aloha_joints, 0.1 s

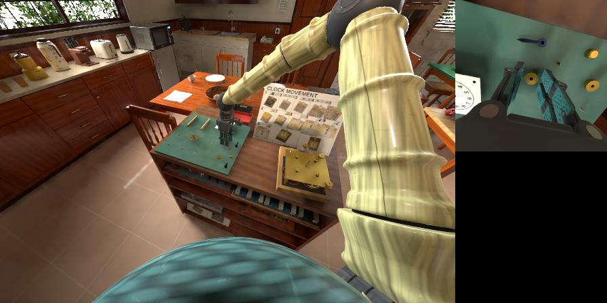R joints 126 13 31 96 -46 -47 -12, 777 -76 35, -1 0 -100, -84 54 1, 36. Torso joints 605. Base. Camera 131 -10 605, 70 -8 -71, -11 -99 0
[2.195, 0.228, 0.544, 1.673, -0.804, -0.828, -0.207, 0.32, 0.605, 0.000, 0.000, 0.000]

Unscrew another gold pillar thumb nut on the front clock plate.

[2.242, 0.230, 0.527, 1.690, -0.764, -0.841, -0.134, 0.32, 0.605, 0.000, 0.000, 0.000]
